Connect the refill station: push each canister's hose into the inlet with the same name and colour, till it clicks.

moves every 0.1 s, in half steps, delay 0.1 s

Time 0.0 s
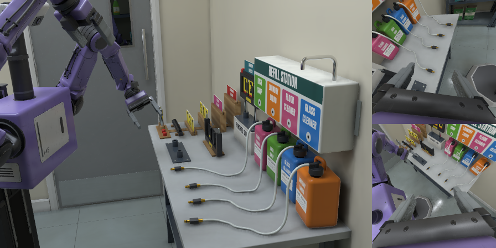C518 R438528532536578550586493450094e383541453 L460622640550566444414536465094e419529610

hold
B502500504
B508500513
B516500527
L504502503 B525501542
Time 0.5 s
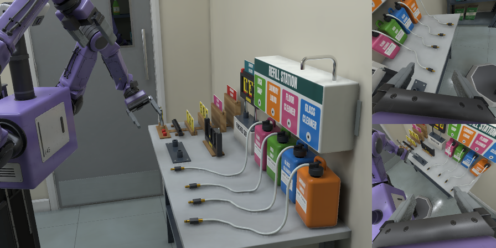C518 R439527533535578551587492452094e385541453 L459621642552566445414536463094e419529610

B532502554
R509502504 B538502563
L502502502 B542503569
R499500504 B545503575
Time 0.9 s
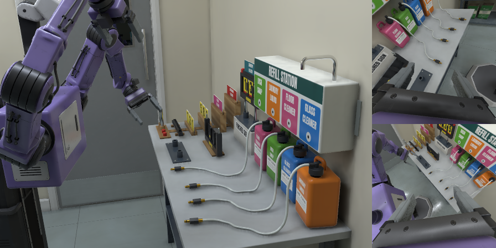C518 R458528546526578556594493467094e414541457 L460622657559566454421536450094e424529618

B547503578
B547503577
L500500502 B545503576
B542503570
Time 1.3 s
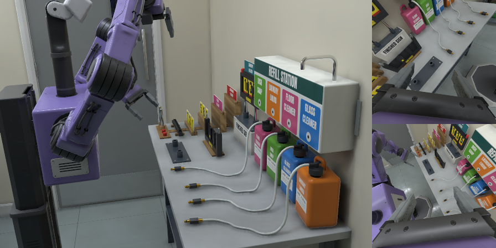C518 R479528569513578561599493489094e455540472 L456622676568566469435536433094e430529631

B537503561
B531502551
R496498497 B523501538
L498498498 B516501525
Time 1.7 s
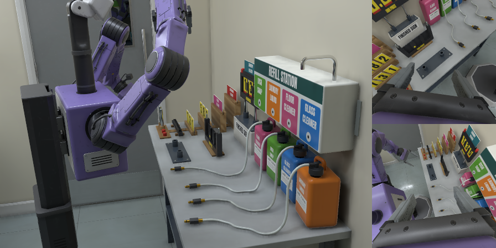C518 R491528589502579562600493506094e486540491 L449622691573566481447536423094e432529642

L499498496 B508501513
R495498493 L501498496
hold
hold
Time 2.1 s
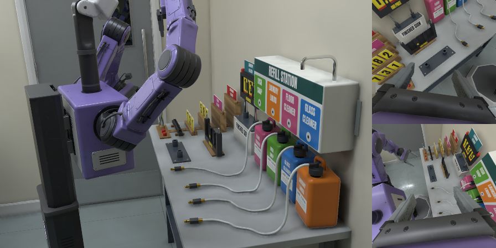C518 R493528593500579562599493509094e494540496 L449622694573566483450536421094e432529645

hold
hold
hold
hold
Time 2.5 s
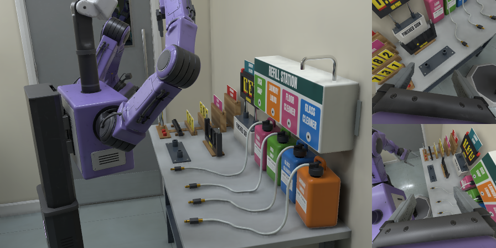C518 R493528593500579562599493509094e493541496 L449622694573566483450536421094e432529645

hold
R495530495495508505500 B500500500
R492564490487516514495
R488606479475530521500
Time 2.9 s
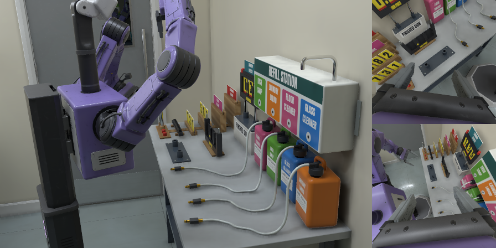C518 R492531592501580561600494507094e494541496 L448622693573566483450536421094e432529645

R487632465467538530491
R488646451463544533500
R490646441463544533490
R491644433463544533500
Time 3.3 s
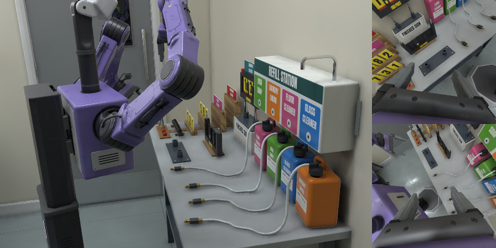C518 R490554586497590544598512482069e495546490 L448622693573566483450536421094e432529645

R493642427465544534490
R495638423465544534500
R498634420465542532489
R501632416465542532500
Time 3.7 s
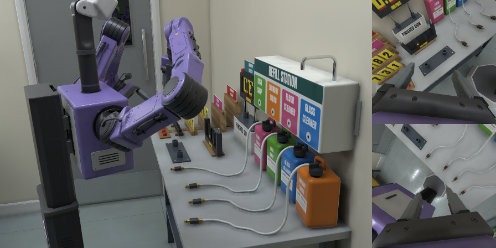C518 R489580573487596526584524452049e497556481 L448622693573566483450536421094e432529645

R503630415465540532500
R505628415465542532500
R507628416463542531500
R511628418463542531500
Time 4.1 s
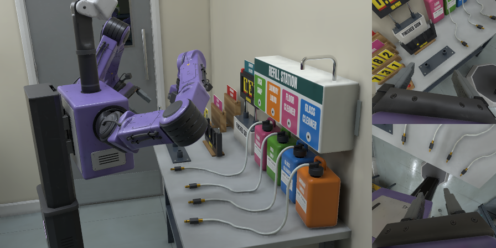C518 R489604557472595511563527427049e495569471 L448622693573566483450536421094e432529645

R513626419463542531497
R516626424463544533500
R517626426461546533500
R522628433460546535500
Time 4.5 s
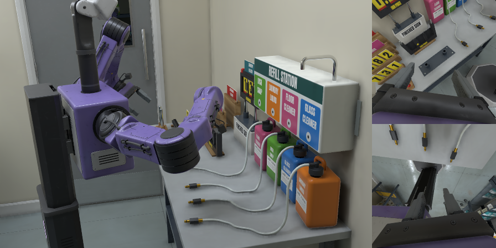C518 R491628543453588500535519408046e491584464 L448622693573566483450536421094e432529645

R526628442461546533500
R530620455470534525500
R531608470481520512500
R528584483493508505500
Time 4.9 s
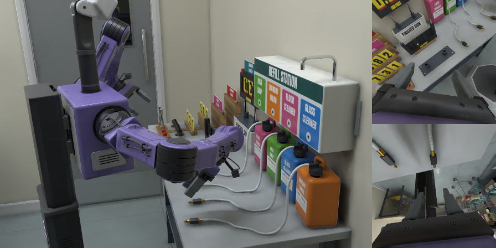C518 R495650533436577496508502400046e490589463 L448622693573566483450536421094e432529645

R522562492
R515536497
R508520500
R504508501
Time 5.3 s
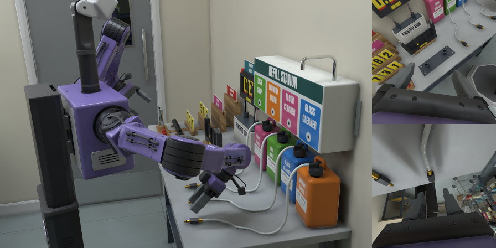C518 R499661531435576496506500400046e494589466 L448622693573566483450536421094e432529645

hold
hold
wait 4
R500522502
R500546502498502500500
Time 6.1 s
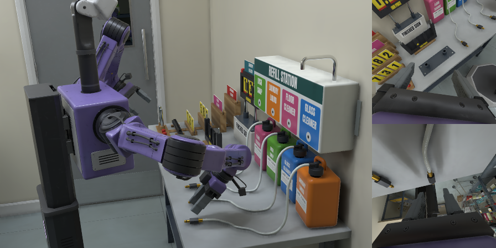C518 R499662531435576496506500400046e495588466 L448622693573566483450536421094e432529645

R500560502
R500556500500502500486
R502542500
R500528500
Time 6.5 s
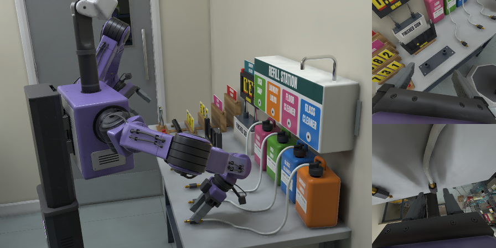C518 R499670532435576496505499400041e498589470 L448622693573566483450536421094e432529645

R500514500
hold
hold
R500500500500500500468
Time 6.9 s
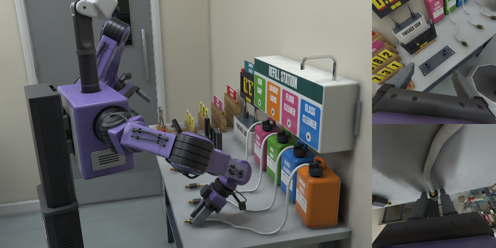C518 R499674532435576497505500400032e500589471 L448622693573566483450536421094e432529645

hold
hold
hold
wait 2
R496472501498490498500
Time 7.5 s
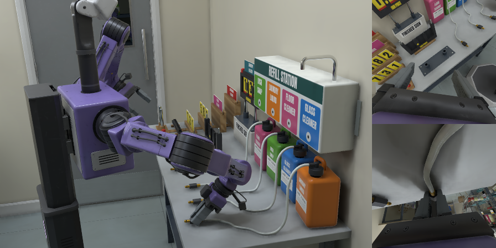C518 R499674532435576497505500400018e500589471 L448622693573566483450536421094e432529645

R491444504498478498500
R490420510496452497500e517474518
R492414517496432497500e539456549
R501416527495416495500e554438574
